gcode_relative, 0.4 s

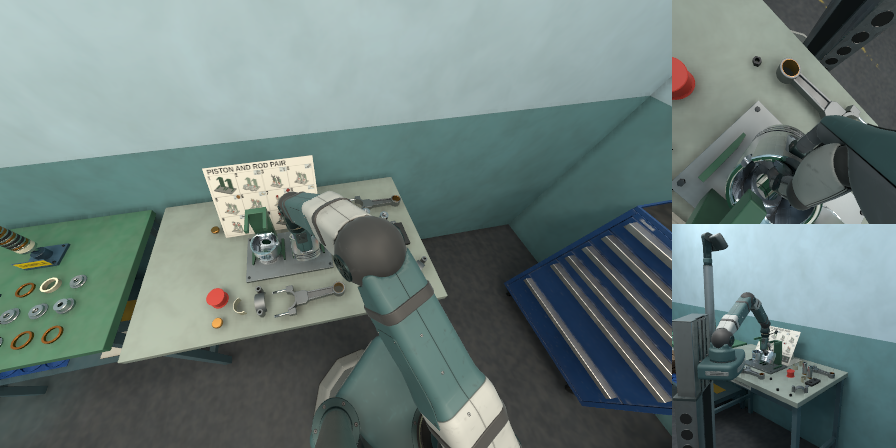R 254 585 132, 37 48 -80, -49 -63 -61, 0, tips 16 45 122, 22 52 125, 4 45 124. Base. Head 40 55. Camera -4 221 841, 44 37 -82, 64 -77 0

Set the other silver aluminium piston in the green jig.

G91 G1 X3.5 Y-5.0 Z-17.3 A0.4 B-0.1 C0.0 S0.0
M100 (middle) 0.2 -1.1 -1.2
